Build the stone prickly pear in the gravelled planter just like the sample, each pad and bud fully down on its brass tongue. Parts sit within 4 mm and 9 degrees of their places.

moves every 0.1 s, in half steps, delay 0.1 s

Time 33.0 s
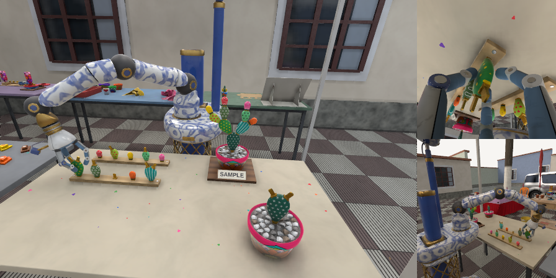C524 R375613426537593498507500600032t500475647i520512646m480512647e416522464

R500500500i496497500m504497500
Ri496497500m504497500
Ri496498500m504498500
Ri496498500m505498500
Ri495498500m505498500
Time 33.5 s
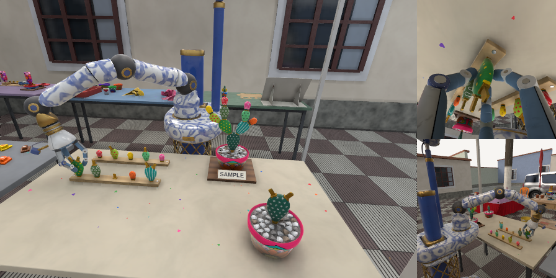C524 R375613426537593498507500600023t500475647i515509647m485508647e416522464

Ri500499500m505497500
Rm505497500
Rm505497500
Rt500507497i492495496m506496496
Rt500517493i480489488m516490488
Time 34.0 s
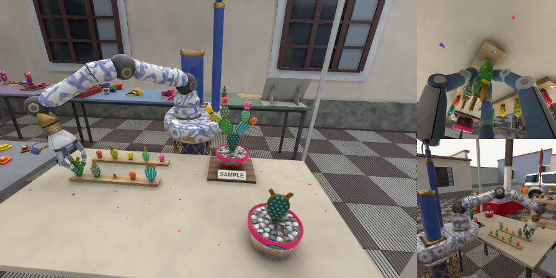C524 R375613426537593498507500600018t500475647i513508646m491506647e416522464

Rt500526487i471484479m525484478
Rt500527485i476483480m524483478
Rt500527486i480483483m523483480
Rt500527486
R499496502t500526486i481482483m522482480
R499482502
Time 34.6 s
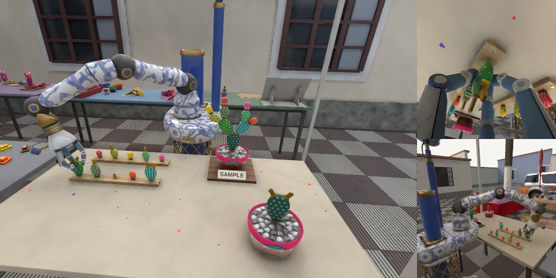C524 R375613426537593498507500600010t500477646i506507643m495505644e416522464

R499468502
R499460502i482482483m521482480
R502458501
R503458504
R502456508i483481484m520481481
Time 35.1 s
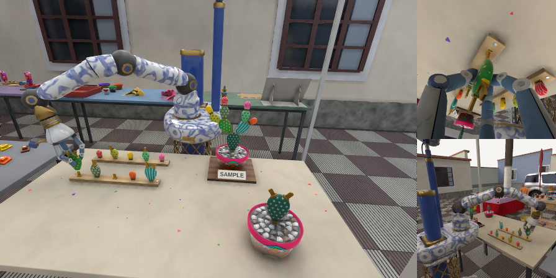C524 R375604426537593498507500600010t500477646i506506643m495505644e418516466

R502446513
R502432517
R503416524501500503500
R503404529
R505400530t500527485i484481485m519481481
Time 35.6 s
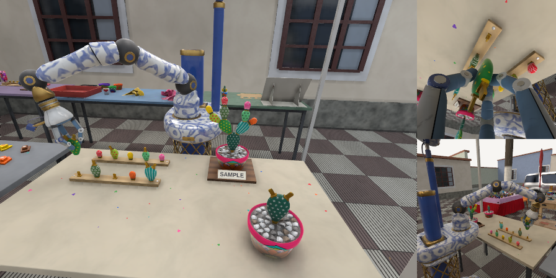C524 R375585431536593498507500600010t500476646i506506643m495505644e423503470

R505400530502502501500
R505400530
R505400530502500501500i485481486m519481482
R501402532501500503500
R500406538502502505500
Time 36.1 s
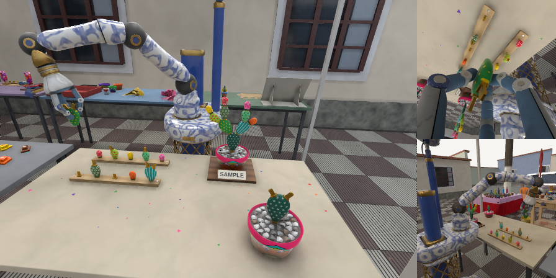C524 R376558439534594498507499600010t500476646i506506643m495505644e428490477

R495414552502504508500t500528485i486481487m518481483
R488424566504504514500
R476442578505504521500
R473460585506506523500m517480483
R471478584506508523500
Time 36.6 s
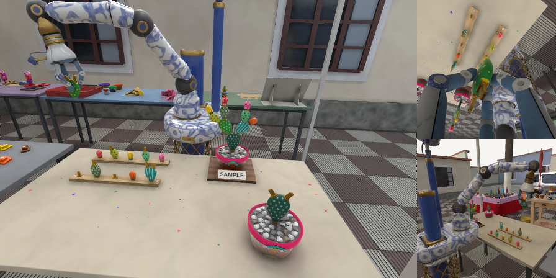C524 R372538456520598499512498599010t500476646i506506644m495505644e436479488

R471490575506506523500t500528484i487480487
R483498545505502516500
R494500515
Rt500529484i488481488m516480483
hold
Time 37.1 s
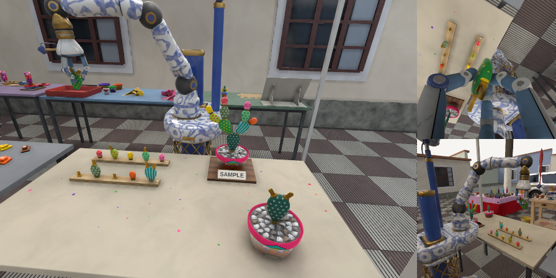C524 R367536469507600502515497599010t500476646i506505644m495504644e441474492

hold
B500501500
Ri489480489m515480484 B499504500
B499508500
B499511500
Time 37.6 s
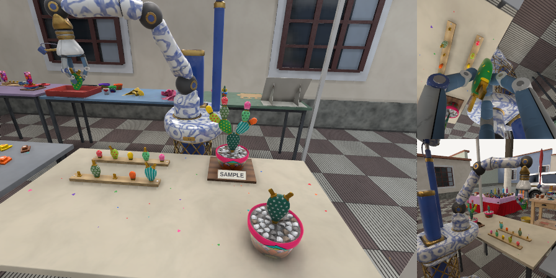C524 R369536469507600502515497599010t500476646i506505644m495504644e442474492

B499514500
Ri490480488m514480484 B498516500
B498519499
Rt500530483i491480489 B498522499
B498526500
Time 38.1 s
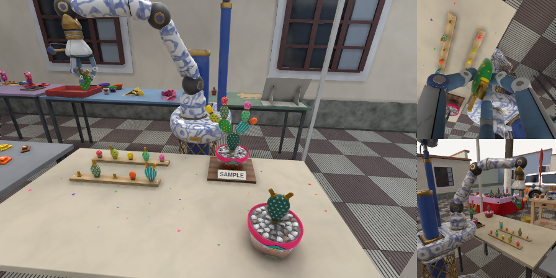C524 R378536470507600502515497599010t500475646i506505644m495504644e452474492

Rm513479484 B497528500
B497531500
B497533500
B496536499
B496538499
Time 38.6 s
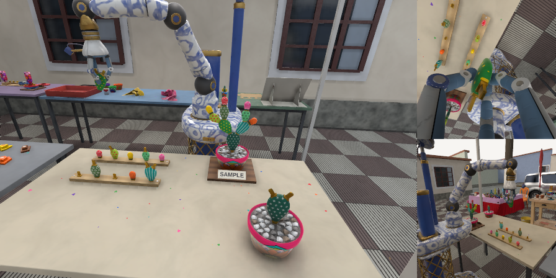C524 R396536470507600502515497599010t500475646i506505644m494503644e469474493

B496540499
B496542500
B495545500
B495547499
B495548499
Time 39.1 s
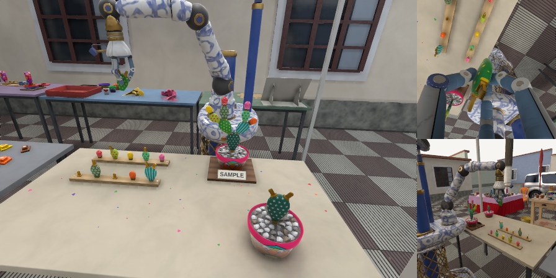C524 R420536471507600502516497599010t500475646i506505644m494503644e493474493

B495549499
B495551500
Ri492481490m513479485 B495553500
B495554499
B494555499
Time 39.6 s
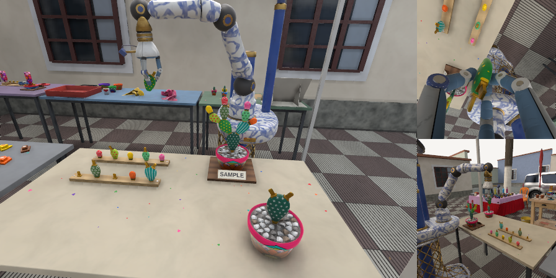C524 R448536471507600502516497599010t500475646i506505644m494503644e522474493

B494556499
B494556499
B495557499
B495557500
B494558499
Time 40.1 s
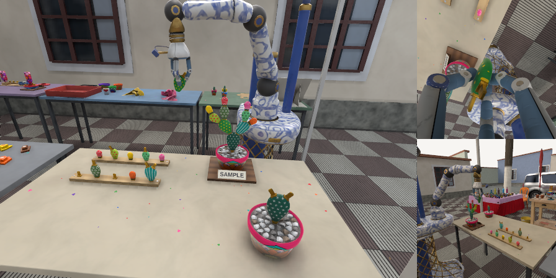C524 R479536472507600502516497599010t500475646i506505644m494503644e553474494

B494558499
B494558499
Rt500531482 B494557500
B494556499
B495556499
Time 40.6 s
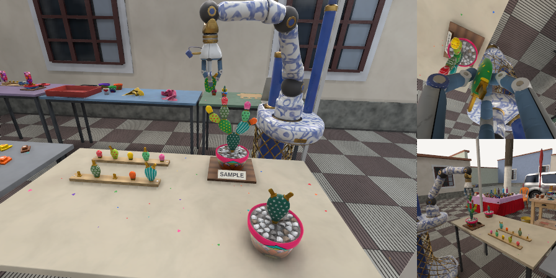C524 R511536473507600502516497599010t500475646i506505644m494503644e585474494

B495555499
B494554500
B494553500
B495552499
B495551499
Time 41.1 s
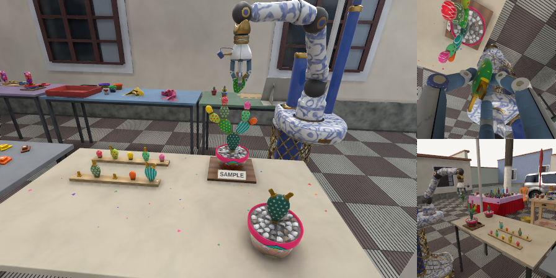C524 R541536473507600502517497599010t500475646i506505644m494503644e615474495

B495549499
B495547499
B496545499
B496544500
B496542500
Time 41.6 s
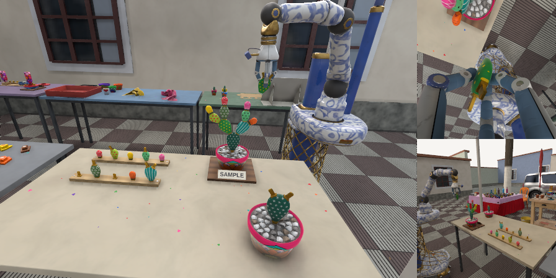C524 R567536473507600502517497598010t500475646i506505644m494503644e641474495

R500498500 B496539500
B496537499
B496534499
B497532500
B497529500
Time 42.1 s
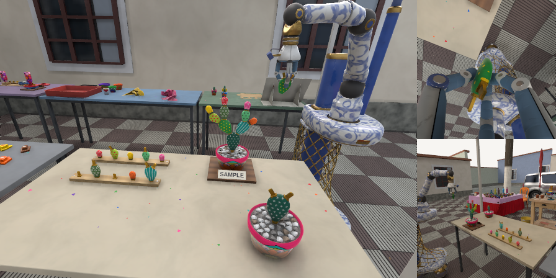C524 R587536474507600502517497598010t500475646i506505644m494503644e661474495

B497527499
B498524499
B498521500
B498517500
B498515500
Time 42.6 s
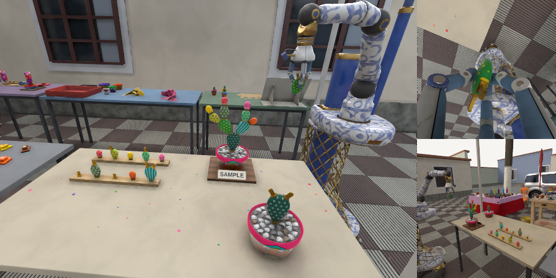C524 R599536474507600502517497598010t500475646i506505644m494503644e673474495

B499512500
B499509500
B500506500
hold
B502500500
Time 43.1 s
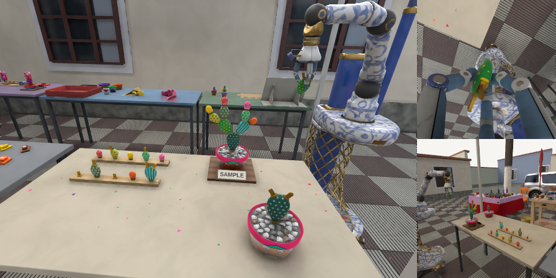C524 R604536474507600502517497598010t500475646i506505644m494503644e678474495

B505500500
B510500500
B516500500
B521500500
B525500500
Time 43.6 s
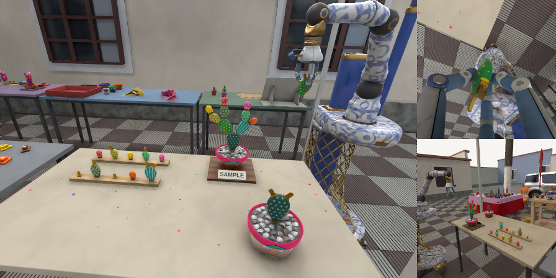C524 R603536467507600502517497598010t500475646i506505644m494503644e677474488

B529500500
B533500500
B537501500
B540501501
B542500501
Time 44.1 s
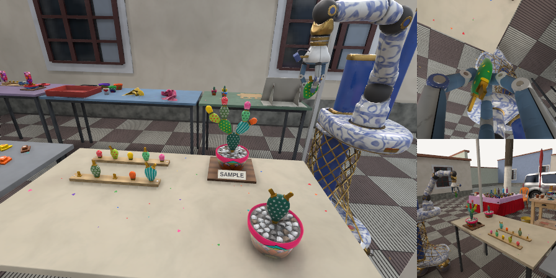C524 R601536448507600502517497598010t500475646i506505644m494503644e675474469

B544500500
B546500500
B547500500
B547500500
B547500500
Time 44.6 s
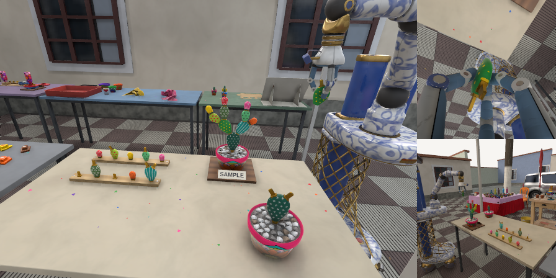C524 R599536423507600502517497598010t500475646i506505644m494503644e673474444

B547501501
B545501501
B543500500
B540500500
B538500500
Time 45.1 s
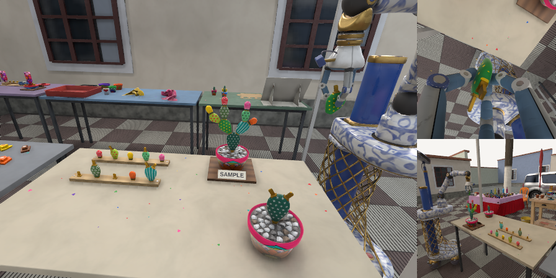C524 R596536398507600502517497598010t500475646i506505644m494503644e671474420

B535500500
B531500500
B526500500
B522500500
B518500500
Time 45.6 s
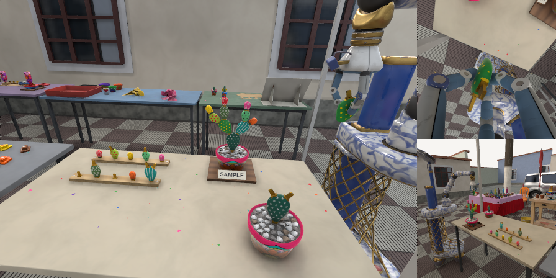C524 R595536382507600502517497598010t500475646i506505644m494503644e669474404

B513500500
B508500500
hold
hold
R496502498
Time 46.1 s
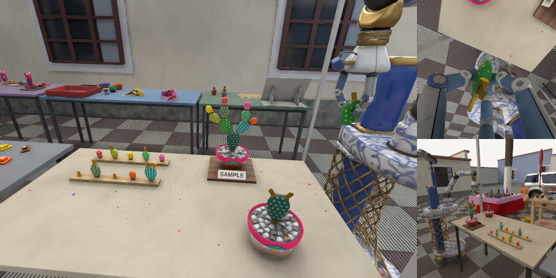C524 R595536378507600502517497598010t500475646i506505644m494503644e669474400

R481522481501502507500
R463542460501504514500
R450556449504504518500
R444564443505504521500
R442568439503504520500
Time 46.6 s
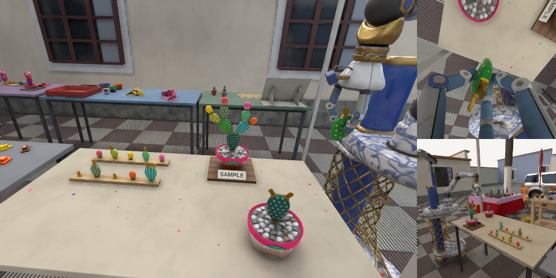C524 R584548368495600505520496598010t500475646i506505644m494503644e664481391

R442566439502504522500
R444562443502504522500
R450558449503504520500
R456552463501502514500
R464546478502502510500
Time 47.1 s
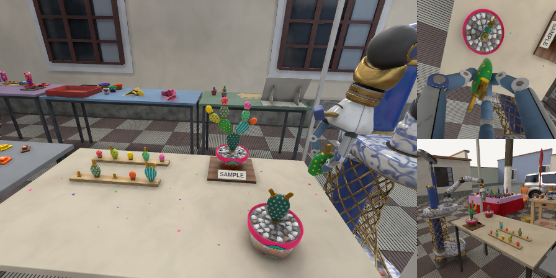C524 R569565354480598508524497597010t500475646i506505644m494503644e657494380

R472536494
R479526500498500504500
R490514502
R497504501
hold
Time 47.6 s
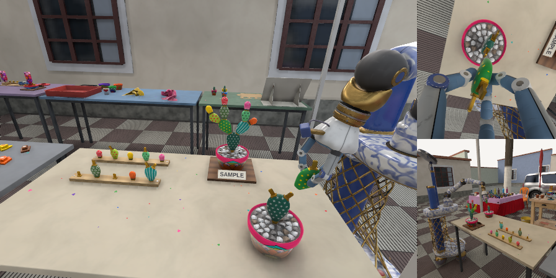C524 R564571354477597508525498597010t500475646i506505644m494503644e654499379

R500498500
hold
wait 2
R501498498
hold
hold
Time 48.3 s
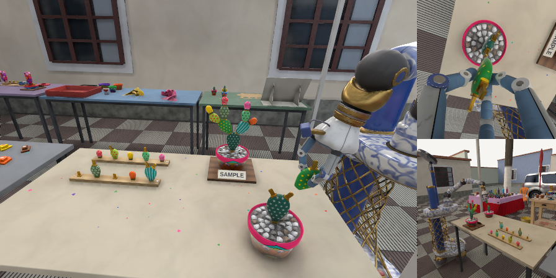C524 R564571354477597508525498597010t500475646i506505644m494503644e654498379

hold
R499504502499500502500
R497508501496500503500
R497510501495500504500
R497510501495500504500
R497510501496502503500
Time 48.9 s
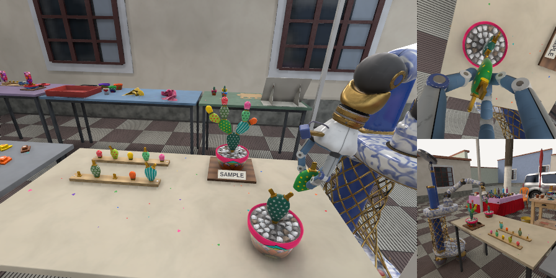C524 R564573354475597506525501597010t500475646i506505644m494503644e655497379

R496508500
R495508502500500500500
R495508502
R497508501
R497506501501500503500
